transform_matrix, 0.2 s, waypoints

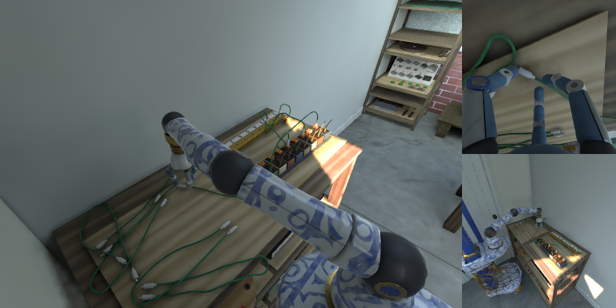R 685 13 884, -2 -2 -100, -80 -60 3, 36, tips 0 -46 147, 14 8 146, -14 8 147. Base. Camera 101 360 1537, 55 -55 -63, -72 -69 -3
matrix: 0.604 -0.797 -0.022 0.685 -0.797 -0.603 -0.022 0.013 0.004 0.030 -1.000 0.884; gripper: 0.036; thumb: 0.000 -0.046 0.147; index: 0.014 0.008 0.146; middle: -0.014 0.008 0.147
base: 0.000 0.000 0.000

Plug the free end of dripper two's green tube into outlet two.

matrix: 0.611 -0.791 -0.021 0.681 -0.791 -0.611 -0.022 0.015 0.004 0.031 -1.000 0.879; index: 0.014 0.008 0.147
